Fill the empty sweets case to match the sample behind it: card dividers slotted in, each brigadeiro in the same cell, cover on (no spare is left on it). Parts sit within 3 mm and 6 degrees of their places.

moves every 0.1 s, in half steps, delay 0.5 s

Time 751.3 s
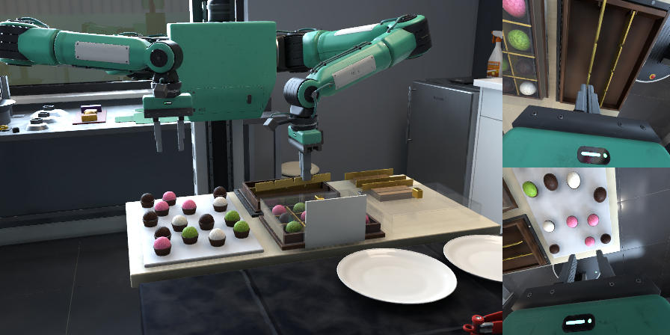C516 R449569544499600500402500480039e358505565 L530593556505600502475500597001e604507600

L496508502
L497508500497500503500
L499508501497500506500
L503508503
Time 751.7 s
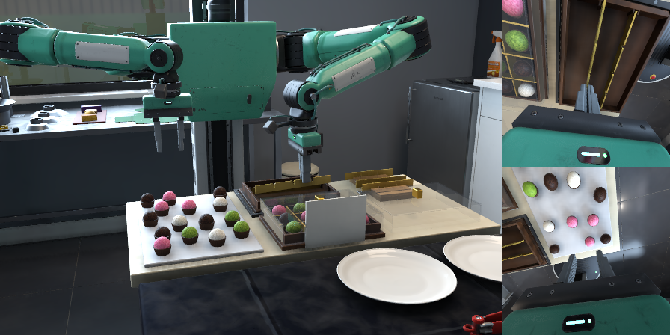C516 R449569544499600500402500480039e358505565 L530595556505600502475500597001e603508600

L503508503499500504500
L500510503
L500510503500500503500
L500510503
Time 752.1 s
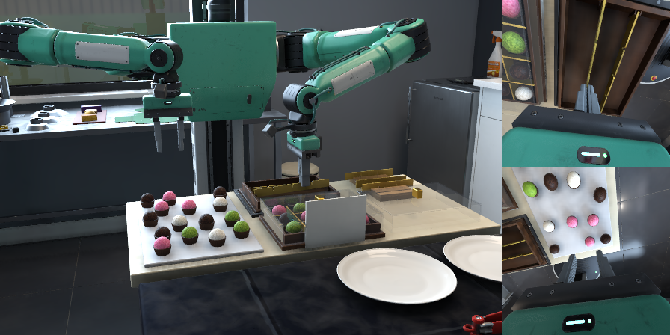C516 R449569544499600500402500480039e358505565 L529597556504600501475500597001e603510600

L500510503
L500510503
L500508503e496500496
L500498503e499502499
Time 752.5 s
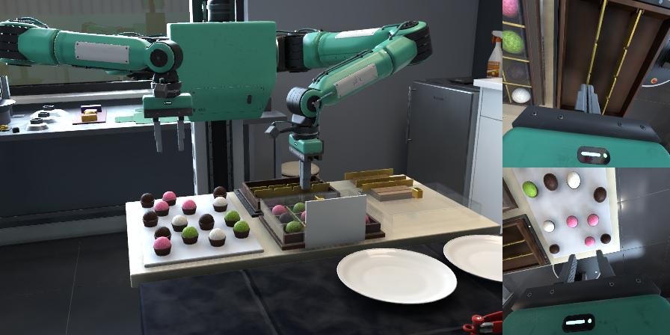C516 R449569544499600500402500480039e358505565 L530599556501600500475500597001e605512601

hold
hold
hold
hold
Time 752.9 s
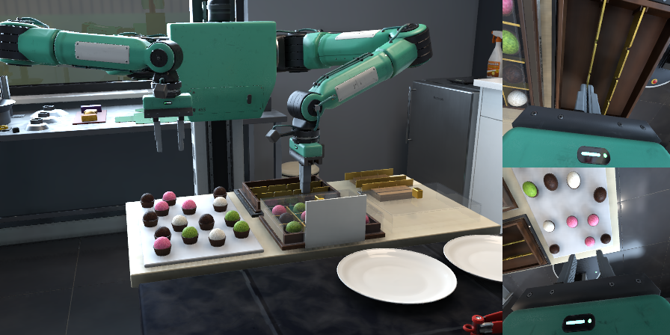C516 R449569544499600500402500480039e358505565 L530601556500600500475500597001e605513601

hold
L501498501500500500523
hold
hold
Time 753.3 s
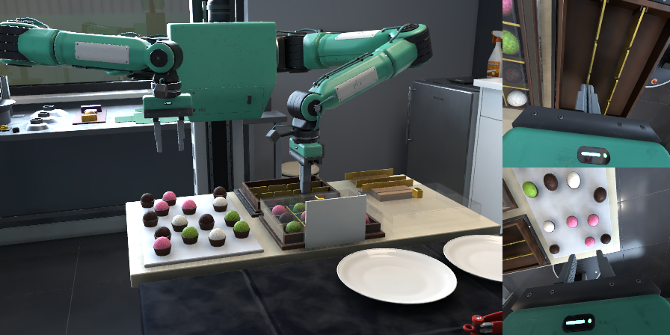C516 R449569544499600501402500480039e358505565 L530601556500600500475500597001e605513601

hold
L500490503
L503476506
L517464514
L540460530
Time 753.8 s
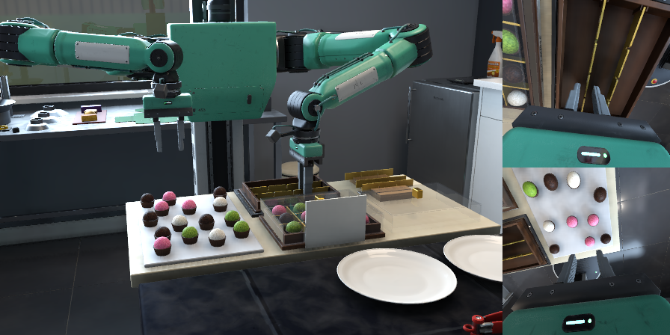C516 R449569544499600500402500480039e358505565 L530601556500600500475500597024e605513601

L561466544
L572480552e557490571
L576494556e559496578
L576498556e554504582
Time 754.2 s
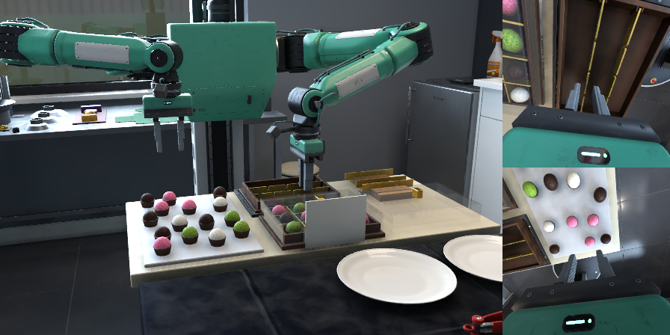C516 R449569544499600501402500480039e358505565 L530599557500600500475500597024e605512602

L578500557e550508586
L578500557e545510589
L579498556
L576500556
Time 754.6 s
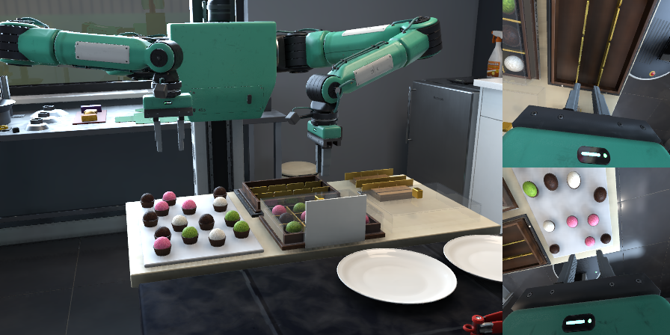C516 R449569544499600500402500480039e358505565 L544592567499600500475500597024e616509614

L575500555
L569502552
L556504542
L537506527
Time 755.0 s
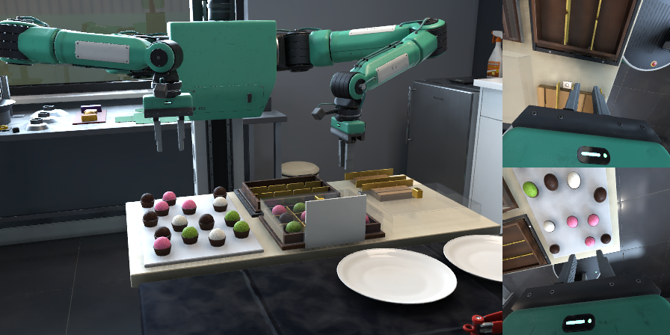C516 R449569544499600500402500480039e358505565 L561592579499600500475500597024e628510635

L520506516
hold
hold
L499498501
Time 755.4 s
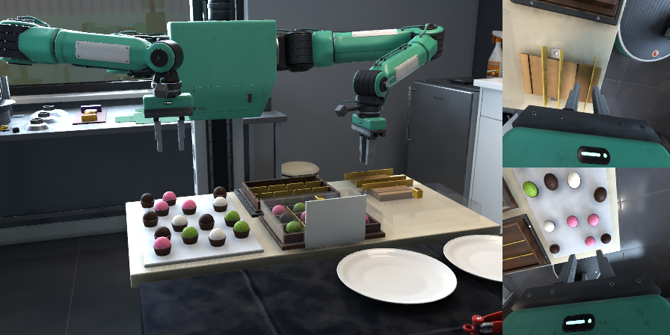C516 R449569544499600500402499480039e358505565 L577592591499600500475500597024e634514658

hold
hold
hold
hold
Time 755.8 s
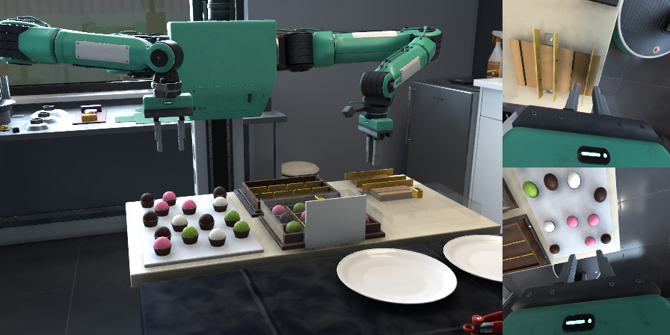C516 R449569544499600500402499480039e358505565 L581594594499600500475500597024e635516666

hold
L497498500
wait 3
L497512503
L496526502
L497530500
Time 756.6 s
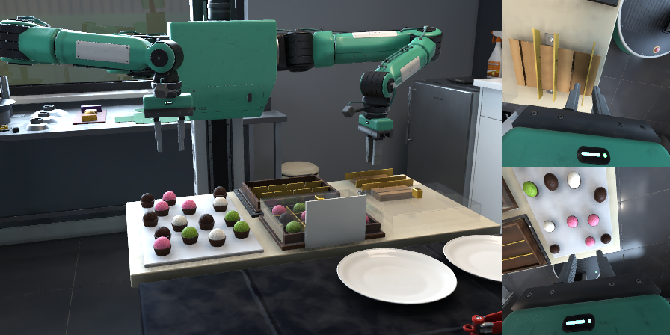C516 R449569544499600500402499480039e358505565 L581594593499600500475500597024e635516666

L499526501
L499514501
L500506500499500499476
hold
L499500501
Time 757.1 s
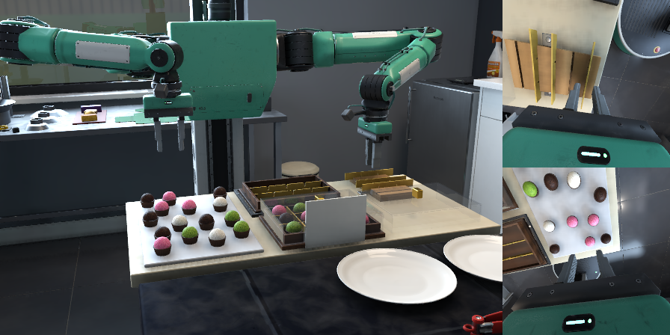C516 R449569544499600500402499480039e358505565 L580596594499600500475500597024e635517665

hold
hold
hold
hold
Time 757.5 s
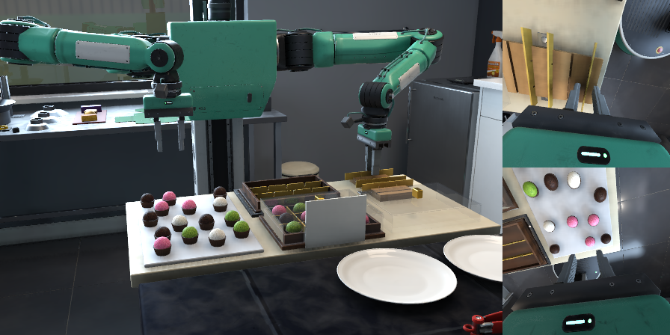C516 R449569544499600500402499480039e358505565 L580601593500600500475500597016e635518664

hold
L497496500
L491480497
L483466495
L461464485500492500500e492478456
L444472477503478500500
L437480473503460500500
L436488475501446499500
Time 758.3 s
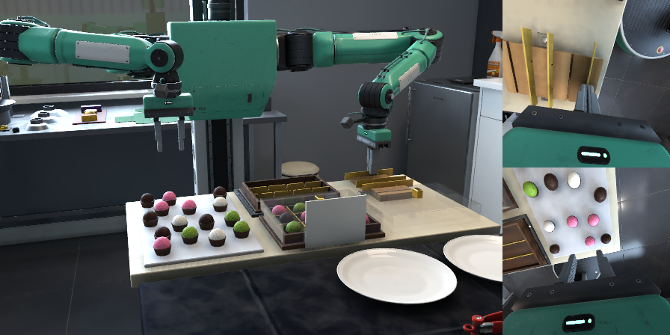C516 R449569544499600500402499480039e358505565 L580600593500600500475500597001e635518663

L424492469501442499500
L411494463501442499500e456484389
L404494459501442499500e446484385
L404494459503442500500e445488395
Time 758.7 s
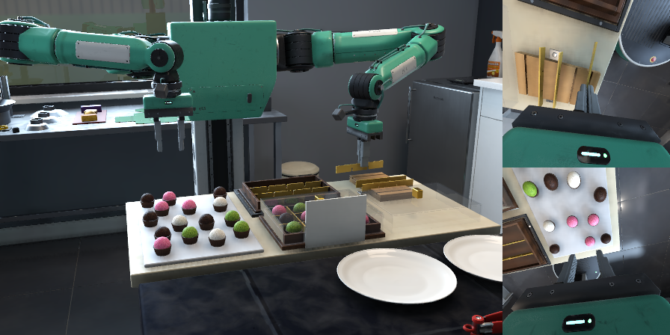C516 R449569544499600500402499480039e358505565 L571594589500600501464499593001e634514655

L404494461501440501500e435492400
L406496463500440500500
L404494461501442499500
L407494461503442500500
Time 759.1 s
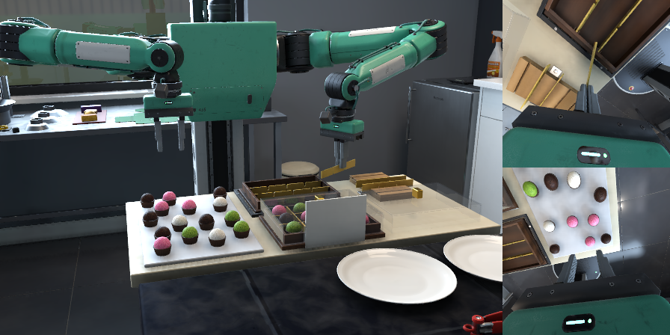C516 R449569544499600500402499480039e358505565 L554593581501600503428499569001e627511634

L419496467503440500500e436500437
L430496472501440499500e444496449
L439498475500452500500e445502456
L446502479500468500500
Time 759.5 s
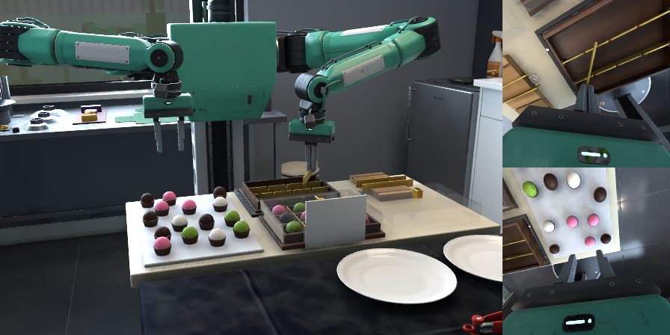C516 R449569544499600500402499480039e358505565 L533592572501600505405499530001e614509612

L459506483500484500500
L470508488499494501500
L486506495
hold
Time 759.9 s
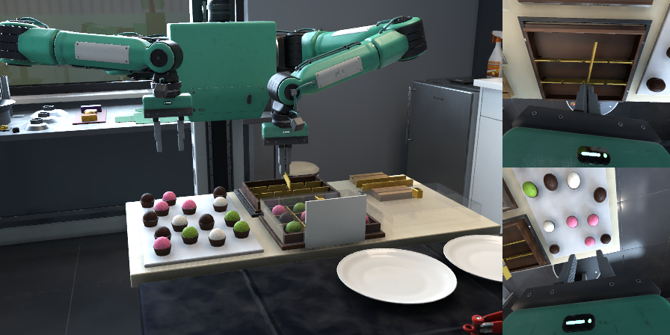C516 R449569544499600500402499480039e358505565 L516591564499600507401500486001e599508596

hold
hold
hold
hold
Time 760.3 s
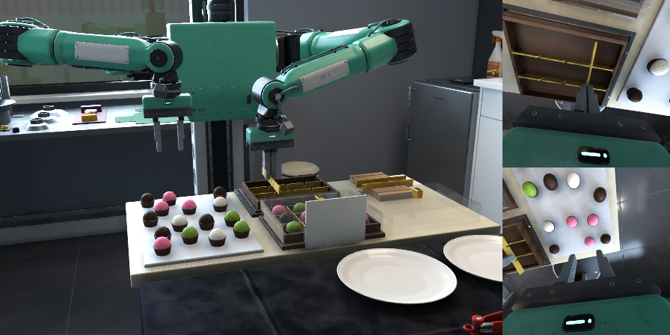C516 R449569544499600500402500480039e358505565 L507593560499600507403500475001e591510590

hold
hold
L503498503
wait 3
L501502501
L501506501
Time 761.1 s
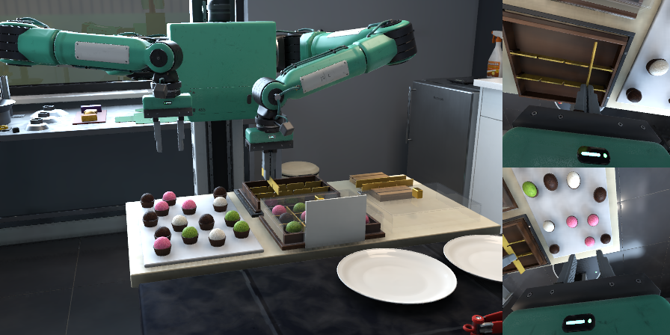C516 R449569544499600500402500480039e358505565 L507593560498600507403500475001e591510590

L501508501
L501510501
L500510500
L501508499
L501506499499500499500
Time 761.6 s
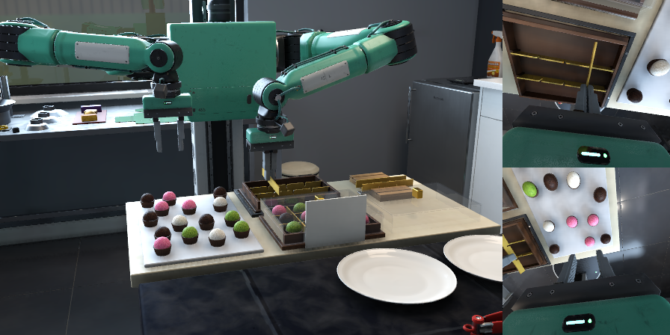C516 R449569544499600500402500480039e358505565 L508593560498600507403500475001e591510590

L501506499496500499500
L501506501493500499500
L500508503493500499500
L500508503494500497500
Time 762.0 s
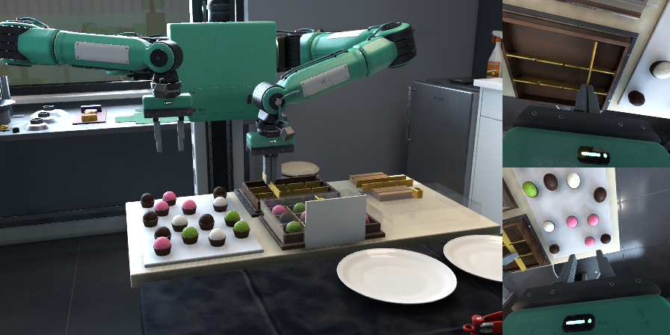C516 R449569544499600500402500480039e358505565 L508596560498600507403500475001e591512589

L500510503496500499500
L500510503497500500500
L503508503
L500508503
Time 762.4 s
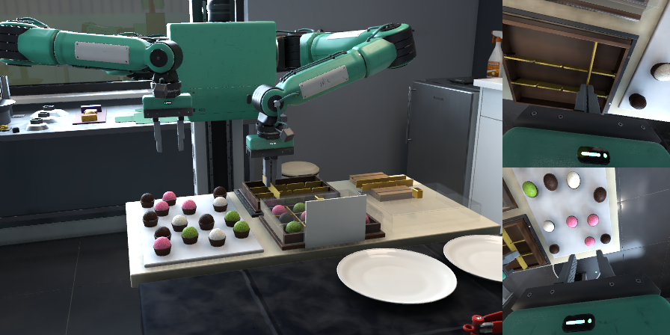C516 R449569544499600500402500480039e358505565 L508598559499600503403500475001e590512589

L500510503
L501510501e493500496
L501498501e500502500
hold
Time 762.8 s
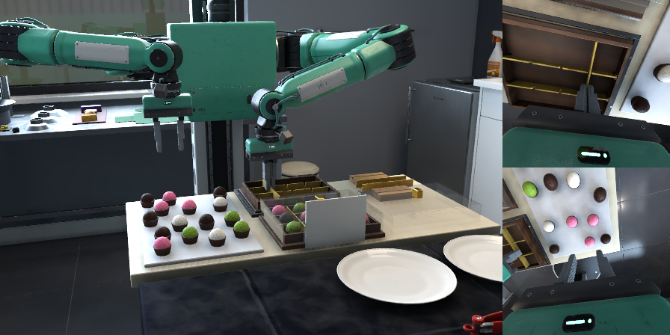C516 R449569544499600500402500480039e358505565 L508600559500600501403500475001e590513589

hold
hold
hold
hold
